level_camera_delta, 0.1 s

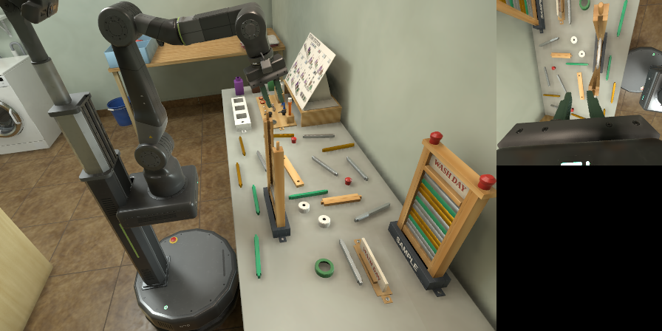R 44 391 801, 23 97 5, -95 24 -22, 28. Base. Camera 814, -6 62 78, 100 9 0

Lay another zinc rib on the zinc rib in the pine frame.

R540533535500494500500 B500500500
